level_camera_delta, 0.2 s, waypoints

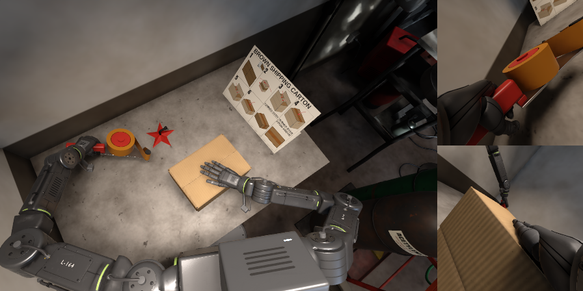R 71 915 187, -37 91 19, -81 -42 41, 24, tips 44 88 62, 23 121 81, 4 129 85, -15 122 82, -33 105 70. L -424 940 314, -3 100 8, -25 7 -97, 0, tips 8 -20 105, 16 -27 81, 5 -25 71, -7 -21 68, -15 -23 67. Base. Camera 1821, 8 94 34, 100 -8 0

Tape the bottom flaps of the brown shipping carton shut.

R501509500498500496485t499500501i500495505m499490510r500497504l500500500 L547475542509516507500t499498500i500502498m500501495r499500496l503500496 B500500500
